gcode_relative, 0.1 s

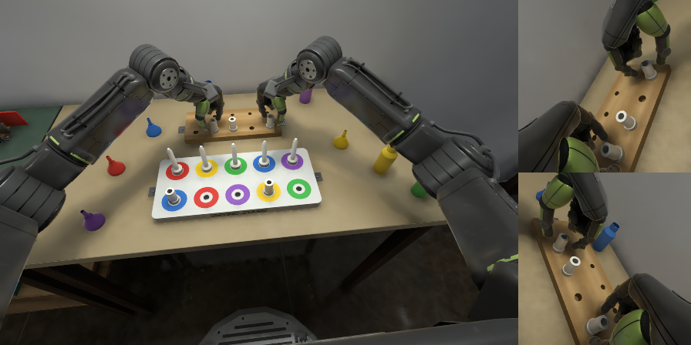R 602 -91 47, 0 0 -100, 82 58 0, 20, tips 15 22 124, 15 71 126, 7 43 74, -10 40 66, -21 39 59. L 601 61 47, 0 1 -100, -82 57 1, 21, tips 15 -22 124, 15 -72 125, 6 -44 74, -10 -40 66, -21 -39 60. Base. Camera 98 -8 484, 60 -6 -80, -10 -99 0

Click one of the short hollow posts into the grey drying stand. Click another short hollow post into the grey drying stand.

T1 G91 G1 X0.0 Y0.0 Z-3.0 A0.0 B0.0 C0.0 S12.1
T2 G91 G1 X0.0 Y0.0 Z-4.0 A0.0 B0.0 C0.0 S14.8
